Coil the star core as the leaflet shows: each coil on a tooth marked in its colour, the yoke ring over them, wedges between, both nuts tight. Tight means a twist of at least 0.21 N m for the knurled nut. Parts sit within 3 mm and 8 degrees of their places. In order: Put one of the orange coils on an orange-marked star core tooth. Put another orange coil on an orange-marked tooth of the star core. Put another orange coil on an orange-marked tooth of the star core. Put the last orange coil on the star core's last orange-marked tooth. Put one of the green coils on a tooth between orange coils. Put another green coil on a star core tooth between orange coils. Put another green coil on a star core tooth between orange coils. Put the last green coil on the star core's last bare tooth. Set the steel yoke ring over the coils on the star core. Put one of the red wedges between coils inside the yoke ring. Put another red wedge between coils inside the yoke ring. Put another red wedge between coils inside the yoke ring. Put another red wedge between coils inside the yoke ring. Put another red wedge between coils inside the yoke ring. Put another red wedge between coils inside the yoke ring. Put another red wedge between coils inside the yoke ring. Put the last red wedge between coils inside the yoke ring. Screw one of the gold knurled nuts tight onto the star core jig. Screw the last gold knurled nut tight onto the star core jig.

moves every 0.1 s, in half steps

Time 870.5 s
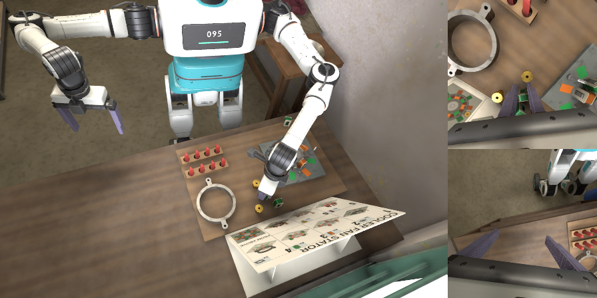C559 R417683367500600500600500499128e369636422 L553722333500600500544500590025e590645398

L511430505500480500500
L522434511500458500500
L536456518500434500500
L544482524501416498500
L549494525501408498500
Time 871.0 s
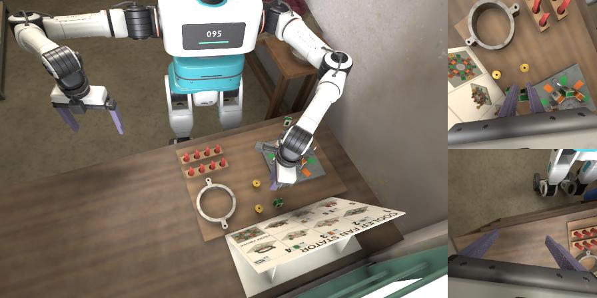C559 R418683367500600500600500499128e369636422 L560707337500600499498501600025e598638402

L549496525500406500500e541488524
L550496526500406500500
L549494525502406501500
L549496525502406501500
L549496525501406498500
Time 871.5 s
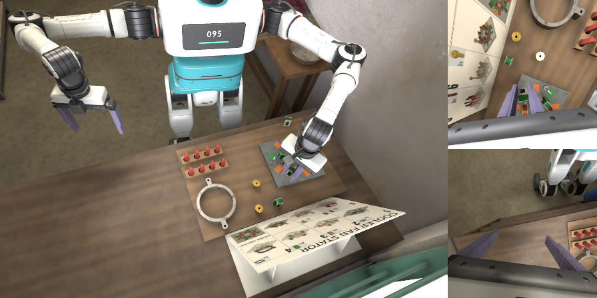C559 R417683367500600500600500499128e369636422 L574705344500600500421500561025e609636410

L547500524501410498500
L541502522501422498500
L525502513501452498500
hold
hold
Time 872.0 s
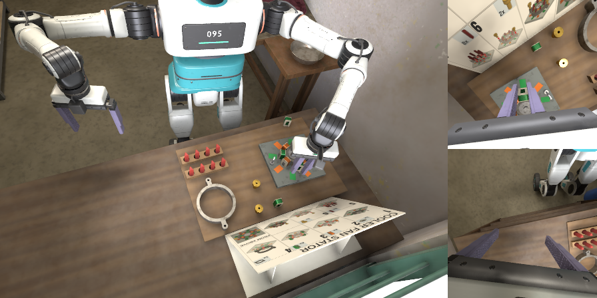C559 R418683367500600500600500499128e369636422 L582706348500600500400500509025e615635415

L500500500500500500500
L500504500
L500524500
L499548502
L499556502
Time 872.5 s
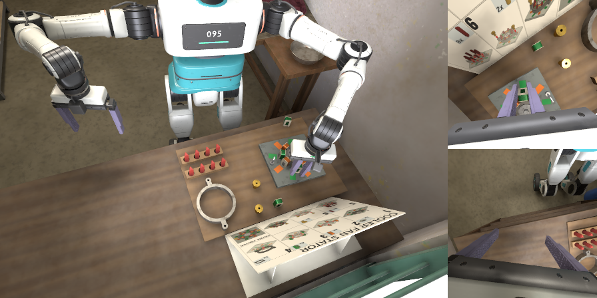C559 R417683367500600500600500499128e369636422 L582709348500600500400500509025e615638415

L500550503e502516501
L502528511e507502507
L502508521e514496515
L502500528e519498521
L502500528
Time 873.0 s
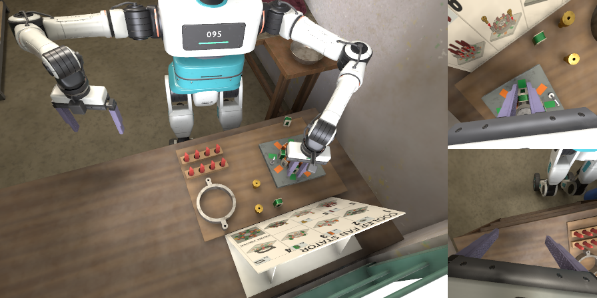C559 R417683367500600500600500499128e369636422 L582718351500600500400500509025e618639418

L502500518
L500500507
hold
hold
L500500500500500500510
L500500500500500500505
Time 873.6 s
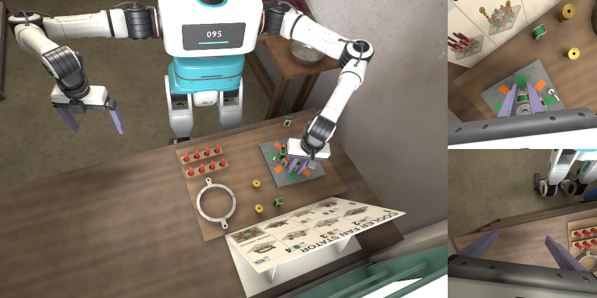C559 R418683367500600500600500499128e369636422 L583718355500600500400500509025e619639419

hold
hold
hold
hold
hold
hold
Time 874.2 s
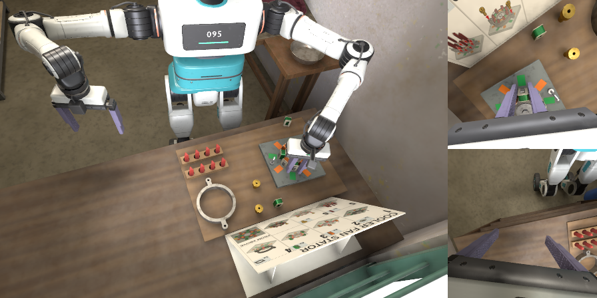C559 R417683367500600500600500499128e369636422 L583718355500600500400500509030e619639419

L500466500
L495434494500498500506
L473436459500484500500
L448464424500470500500
L434498402500464500500
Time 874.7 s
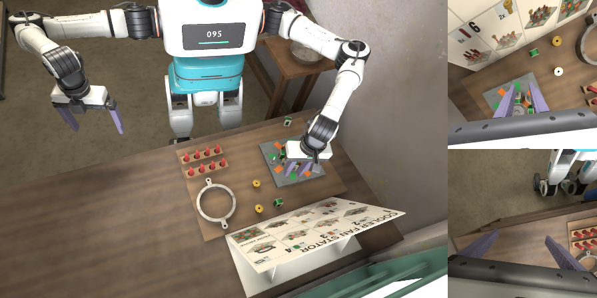C559 R417683367500600500600500499128e369636422 L575706343500600500400500494036e612635412

L433520401500462500500
L446526420498468499500
L462520443498478499500
L482510470498488499500
L495506489
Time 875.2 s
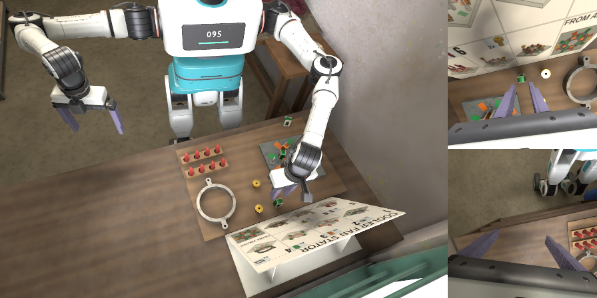C559 R417683367500600500600500499128e369636422 L564710328500600501404500473036e589639398

hold
hold
hold
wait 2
L501500498
hold
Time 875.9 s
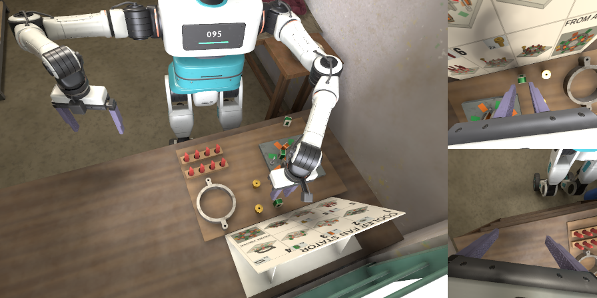C559 R417683367500600500600500499128e369636422 L565711327500600500404500473036e589639398

L500500500
hold
hold
L500524500
L499548502500498500500
L499554502
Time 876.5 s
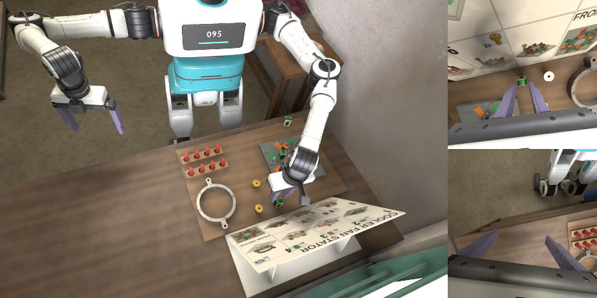C559 R417683367500600500600500499128e369636422 L564717327500600501404500472036e589642398

L498546499
L498528499
hold
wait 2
L500500500500500500464
hold
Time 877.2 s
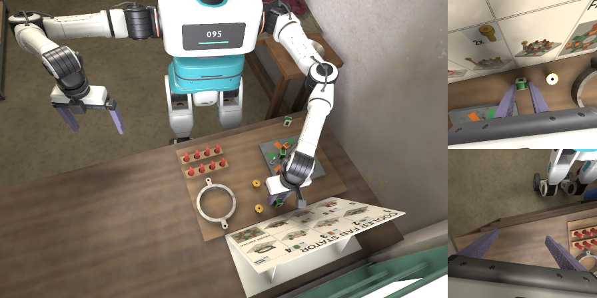C559 R417683367500600500600500499128e369636422 L564722327500600501404500472036e588645397

hold
hold
hold
hold
L507468505499514502500
L517436514499532502500
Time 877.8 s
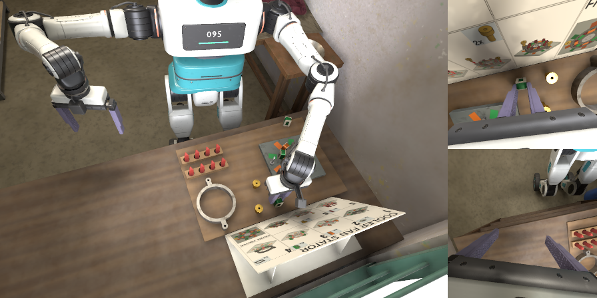C559 R417683367500600500600500499128e369636422 L565720328500600500403500476025e590644398

L539430538500560500500
L559442559500588500500
L572450568502602501500
L577456574502604501500
L578470577502604501500e580484574
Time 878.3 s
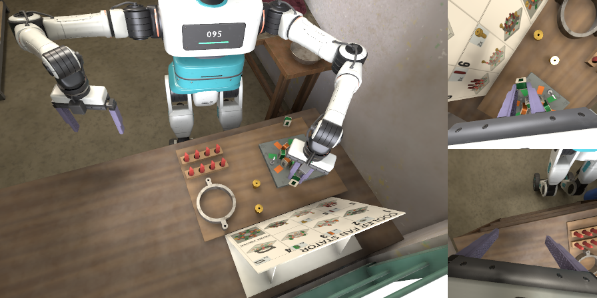C559 R418683367500600500600500499128e369636422 L578705341500600499410501544025e612636412

L579482578503604500500e570490574
L581492579503604500500e565500581
L581496577502602501500e559504583
L570500567502588501500
L553502553503568500500
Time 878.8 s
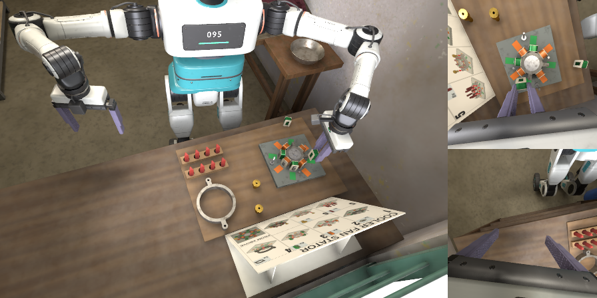C559 R418683367500600500600500499128e369636422 L601702363499600499492501600025e629635434

L531504529503538500500
L510502510
hold
hold
hold
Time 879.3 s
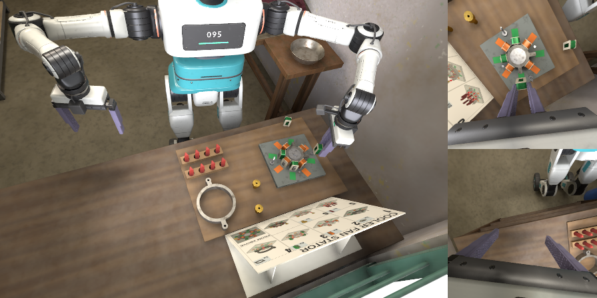C559 R417683367500600500600500499128e369636422 L605702367500600500509500600025e631636438

L498520499
L498542499
L499554502
L500552500498500499500
L499548502
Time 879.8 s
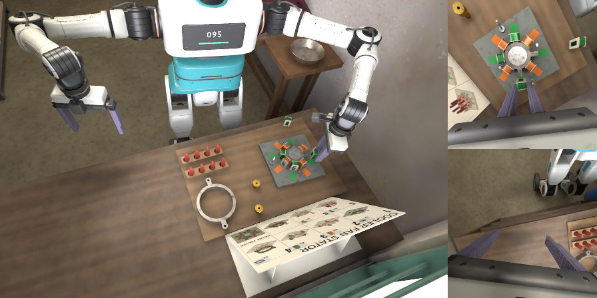C559 R418683367500600500600500499128e369636422 L605712367500600500509500600025e631640437

L497540500
L490524500
L479508502
L472500502
L472500502
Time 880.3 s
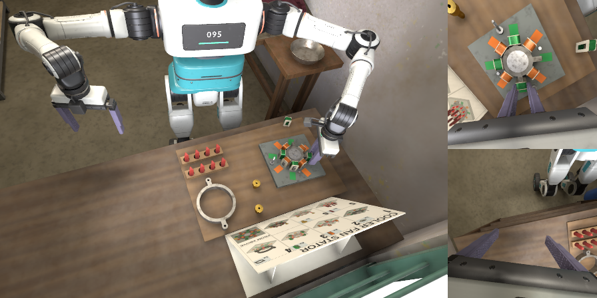C559 R417683367500600500600500499128e369636422 L601718367500600500509500600025e630642436

L482500502
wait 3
L500500500500500500510
L500500500500500500505
hold
hold
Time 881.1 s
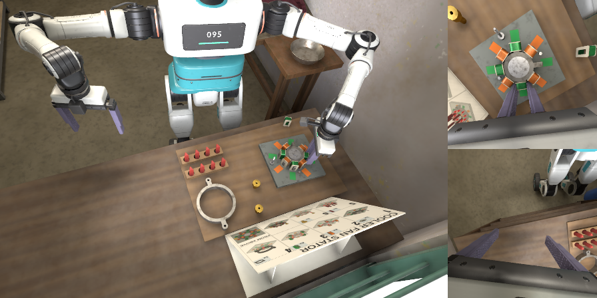C559 R417683367500600500600500499128e369636422 L598718368500600500509500600025e630642435

hold
hold
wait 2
L500468500
L499438504500496500506
L492428529500474500500e508470520
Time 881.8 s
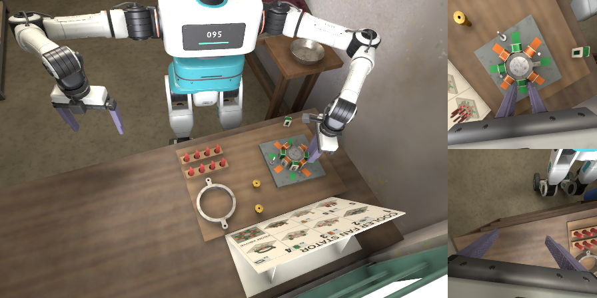C559 R417683367500600500600500499128e369636422 L598711368500600500508500600030e630640436

L486438558500448500500
L479466585500424500500
L475498605502408501500
L473516611503400500500
L472524612503400500500
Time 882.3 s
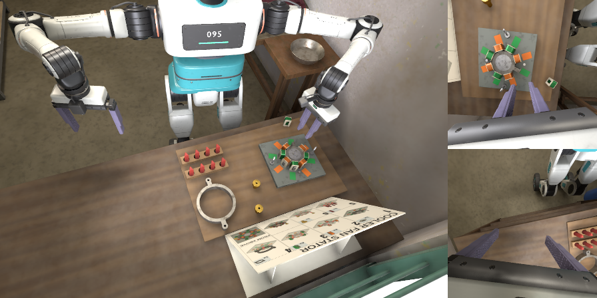C559 R418683367500600500600500499128e369636422 L593704391501600499440501580036e636638453

L471528610502402501500
L474526602502408501500
L479520581502426501500
L485514556502448501500
L492508529503474502500
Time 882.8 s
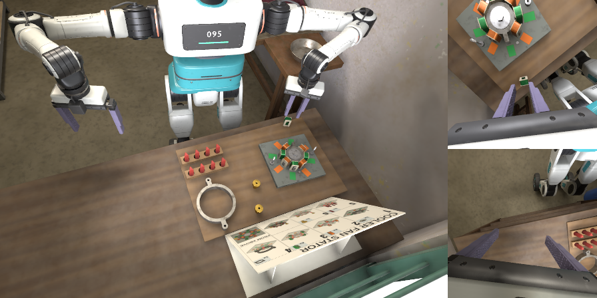C559 R417683367500600500600500499128e369636422 L586710415500600499402501517036e638642470

L497504510
hold
L500500500501500498500
hold
L500500500500500500500
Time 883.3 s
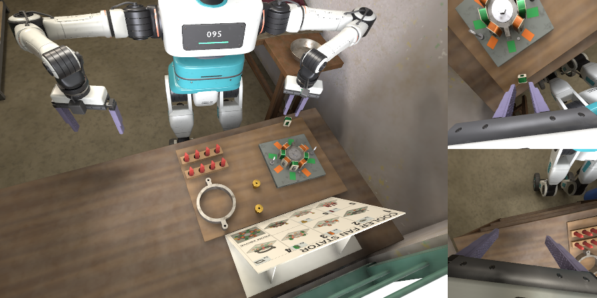C559 R417683367500600500600500499128e369636422 L586711416500600500401500514036e638642470

hold
L500504500
L497524500
L496544502500502500500
L497552500
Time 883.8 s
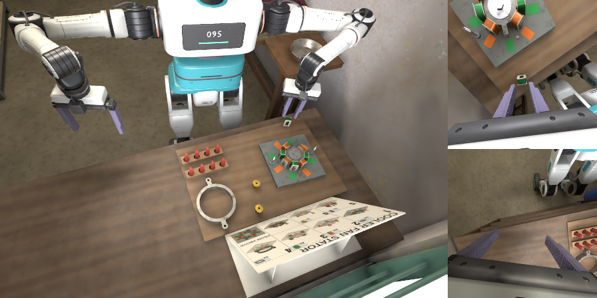C559 R417683367500600500600500499128e369636422 L586714416500600500401500514036e638643470

L500546500
L500528500
hold
hold
L500498500500500500464
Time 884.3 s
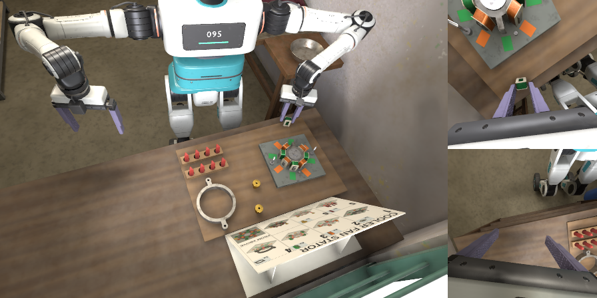C559 R417683367500600500600500499128e369636422 L586722416500600500401500515036e638644469

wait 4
L500500500
hold
hold
L501476496
L500452486
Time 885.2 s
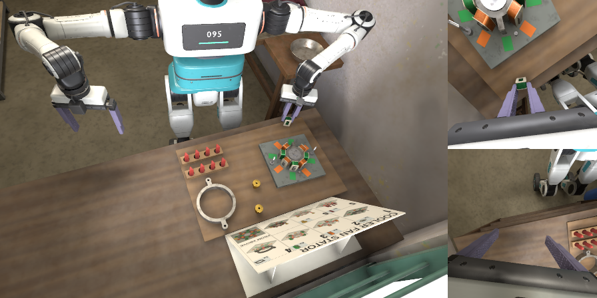C559 R418683367500600500600500499128e369636422 L586720416500600500401500515025e638644469

Re500502500 L500446458500496500500e498480464
L500450427500494500500e495474435
L502458411500494500500
L500466410500496500500
L502476425500496500500
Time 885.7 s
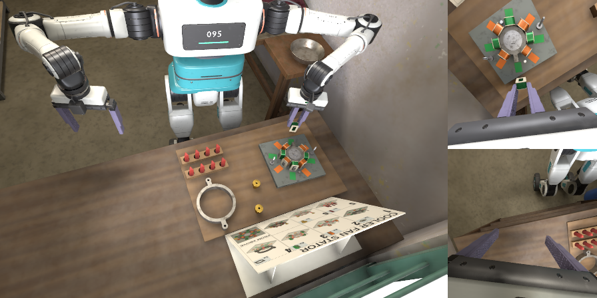C559 R417683367500600500600500499128e369636422 L586708397500600501401500511025e636638453

L500486444
L501494471
L501498491
hold
hold
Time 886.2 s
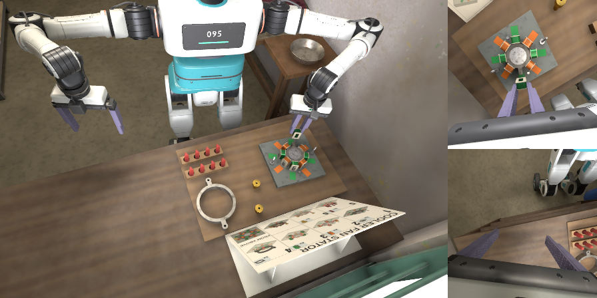C559 R418683367500600500600500499128e369636422 L586706390500600500400500510025e634637447

L498526499
L500550497
L501556498
L500550497
L498530489497500500500
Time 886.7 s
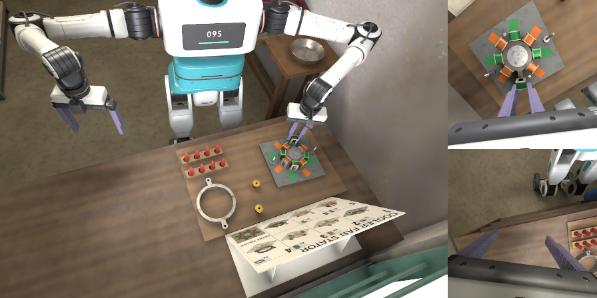C559 R418683367500600500600500499128e369636422 L586717389500600501400500510025e634641446

L498508479e495494487
Re499494504 L497502473
L496502470
L498502482
hold
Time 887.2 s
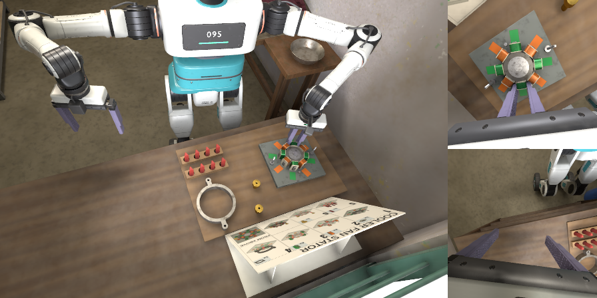C559 R417683367500600500600500499128e369636422 L585718383500600500400500510025e632640441

hold
L501502498500500500510
L501502498500500500505
hold
hold
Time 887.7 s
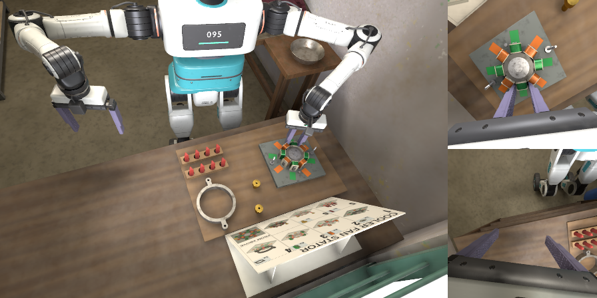C559 R417683367500600500600500499128e369636422 L585718383500600500400500510032e632640441

hold
hold
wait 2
R517504500502510501460 L500466500
R540508499504522501460 L499436492500498500506
R572512499506538499460 L495438452497482500500
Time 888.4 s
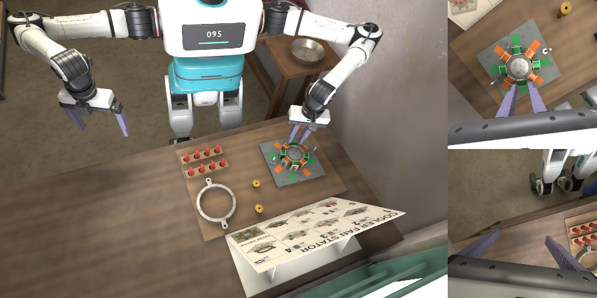C559 R424684367500600502599500487128e371634419 L585710382500600500400500507029e632638441

R597516498507554497500 L490458410494466498500
R617520494508562496460 L487476380491456499500
R626522496509568494460 L485494369491452499500e447490416
R632522498507570493460 L487500366490450497500e436492413
R631522495509570491474 L487500366489450495500e427496416
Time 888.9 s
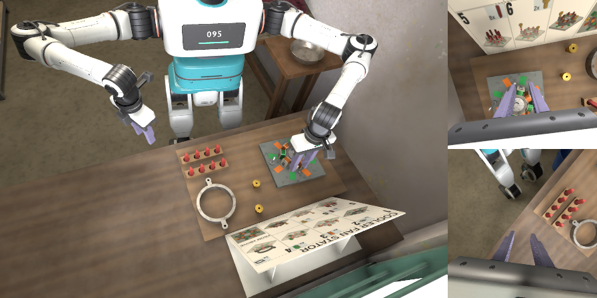C559 R453689367505600507578501437044e385628399 L582705352502600493405500469036e620635420

R632522493507570490500e566482441 L488502369489450495500e415502415
R632522493505572489500e569484448 L489504374489452495500e409506421
R633520492504572488500e571486452 L492504401492462494500
R632520490501570488500 L494502429493472495500
R632522490499570487500 L498502462
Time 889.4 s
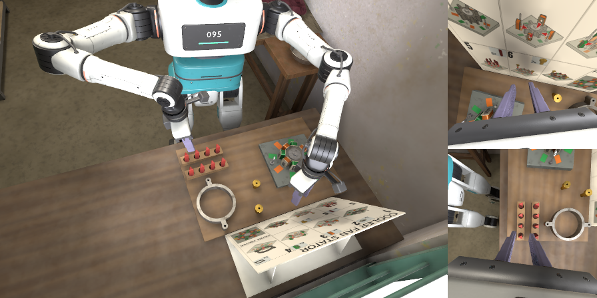C559 R492696365518598504516501401036e405623384 L579705322509599490424500434036e596636401

R633522489498572486500 L501502488497496498500
R631520488496572488500
R630520486496570488500e608482476
R628520485495570487500
R628520482494570488500
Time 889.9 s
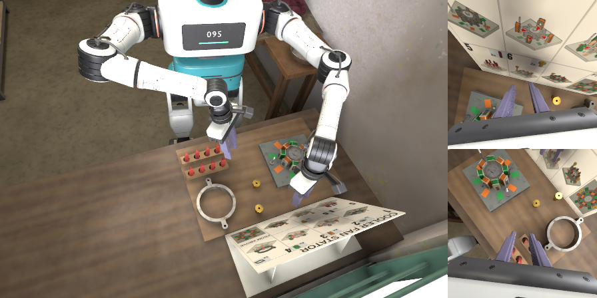C559 R528702362525596487451500413036e434620376 L579705321510599489425500434036e595636401

R624518477493564490500
R615514469491556491500
R588508459493534495500
R558502456497512498500
R528498468
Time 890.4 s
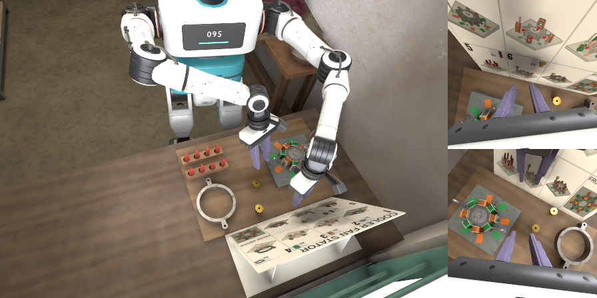C559 R551705354522594475425500434036e463623378 L580705321510599489425500434036e595636401

hold
L500500500
R500498497
hold
hold
B499500496
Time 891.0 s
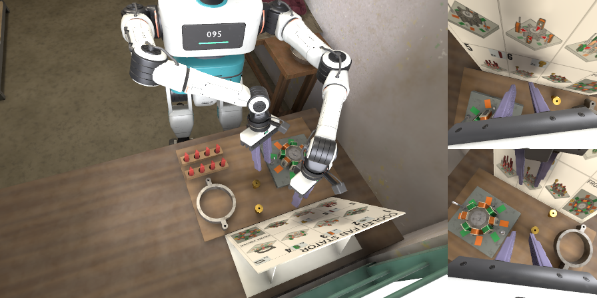C559 R552705353522594475425500434036e464624378 L579705321510599489425500434036e595636401

B499500484
B500500467
R497500498500502500500 L497500498 B501500452
L495500497 B500500441
B500500435
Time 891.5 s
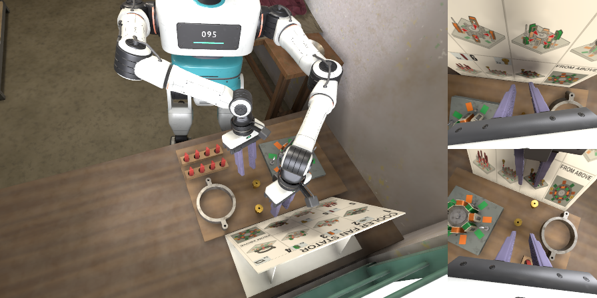C559 R538705347519594472418500443036e451624384 L562705313509599488418500443036e584637388

B500500434
B500500438
B500500447
B500500460
B500500475
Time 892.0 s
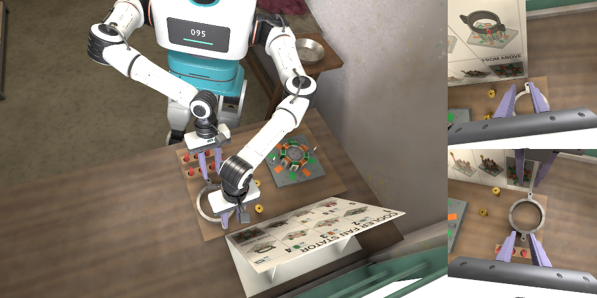C559 R506704342512594468407500464036e433624396 L521705303506599486407501464036e563637372

R502500501500500500500 L503500500
R504500501 L504500501
hold
hold
hold
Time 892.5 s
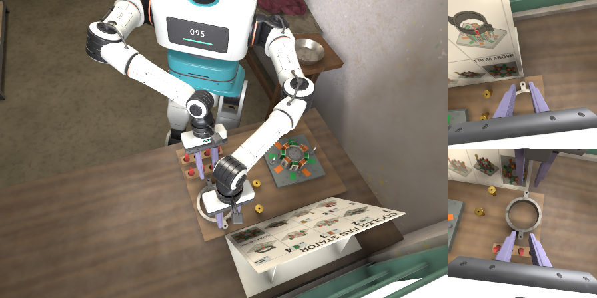C559 R505705342512594468406500466036e432624397 L519705302506599486406500466036e562636371

R502518501 L500518500
R502534501 L502534501
R500542503 L502544501
R500544503 L500544503
R500546503 L500546503
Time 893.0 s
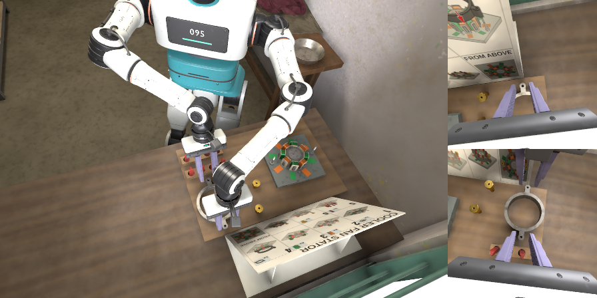C559 R505713342512594468406500466036e433628396 L519714303506599486406500466036e563641371

R500548500 L502546501
R500544500 L500544500
R500536500 L500536500
R500520500 L500522500
hold
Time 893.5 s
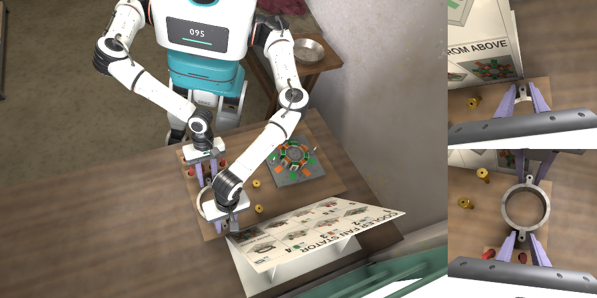C559 R505723342512594468406500466036e434633395 L520724303505599486406500466036e562646371

hold
R500500500500500500464 L500498500500500500464
L500500500
hold
hold
hold
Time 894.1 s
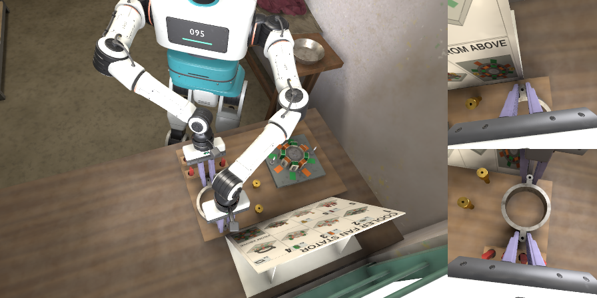C559 R505723342512594468406500466020e434634395 L519724303505599486406500466020e562646371

hold
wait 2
R500472500 L500472500
R500444500 L500444500
R500424500 L500422500
R499422502 L500422503
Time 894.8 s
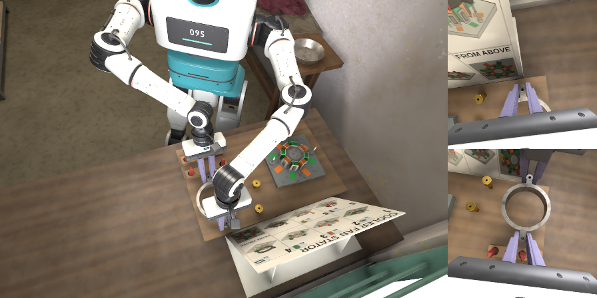C559 R505714343512594469406500466020e433629396 L520715303505599486406500466020e563641371

R500430503498490499500 L514430508500492500500
R500446507498480499500 L529446518500480500500
R502468511498472499500 L538468527498472499500
R503484510500470500500 L544484531500468500500
R504494508500468500500 L546494532500468500500
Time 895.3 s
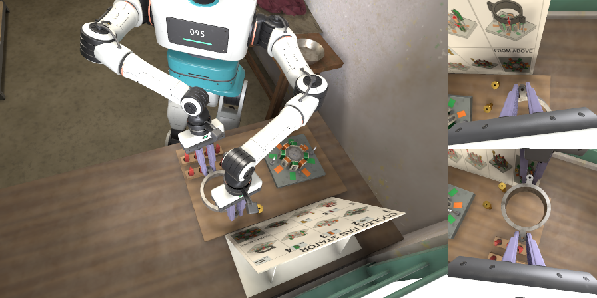C559 R505702344518594471415500448020e428625398 L527703308508599487414500448020e572635373

R504498508500468500500 L543498536500468500500
R504498508500468500500 L544498538500468500500
R505496506500468500500 L542496537500466500500
R507496505500470500500 L541496539500466500500
R507498505500470500500 L540498541501468498500
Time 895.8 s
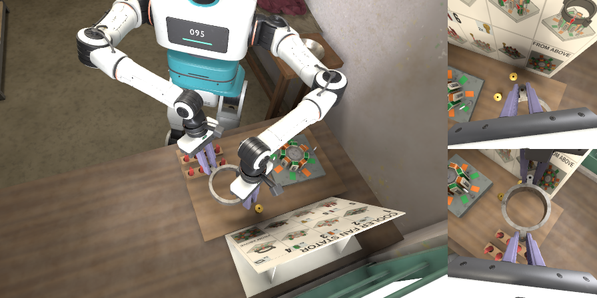C559 R507702346526594478435500424020e425629397 L539703318512599490435500424020e586634377

R508498503500468500500 L539498542501468498500
R509498501500468500500 L539498542500466500500
R512498501498468499500 L536496543500466500500e538492522
R512498501500468500500 L536496543501468498500
R512498501500468500500 L533496543501468498500
